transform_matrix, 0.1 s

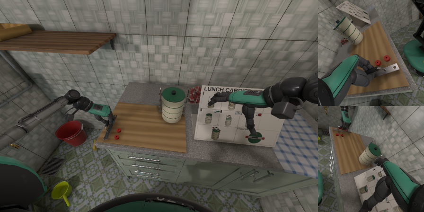R 376 -198 1182, 0 0 -100, 73 68 0, 96, tips 15 -33 109, 21 126 110, 3 127 111, -13 127 108, -30 122 87. L 434 357 968, 0 -1 -100, -27 96 -1, 0, tips 16 -47 120, 24 -54 124, 6 -50 122, -10 -42 56, -22 -42 51. Base. Head 8 45. Camera 81 12 1506, 70 10 -71, 14 -99 0
right matrix: -0.681 0.732 0.002 0.376 0.732 0.681 -0.003 -0.198 -0.003 0.000 -1.000 1.182; gripper: 0.096; thumb: 0.015 -0.033 0.109; index: 0.021 0.126 0.110; middle: 0.003 0.127 0.111; ring: -0.013 0.127 0.108; little: -0.030 0.122 0.087
left matrix: -0.964 -0.266 -0.001 0.434 -0.266 0.964 -0.012 0.357 0.004 -0.011 -1.000 0.968; gripper: 0.000; thumb: 0.016 -0.047 0.120; index: 0.024 -0.054 0.124; middle: 0.006 -0.050 0.122; ring: -0.010 -0.042 0.056; little: -0.022 -0.042 0.051
base: 0.000 0.000 0.000
head: 0.142 0.784

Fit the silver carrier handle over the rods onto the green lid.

right thumb: 0.015 -0.033 0.110; index: 0.021 0.127 0.110; middle: 0.004 0.127 0.111; little: -0.030 0.123 0.087
left matrix: -0.964 -0.266 -0.001 0.433 -0.266 0.964 -0.012 0.357 0.004 -0.012 -1.000 0.980; thumb: 0.018 -0.063 0.112; index: 0.021 -0.043 0.120; middle: 0.005 -0.044 0.119; ring: -0.010 -0.044 0.055; little: -0.021 -0.041 0.052
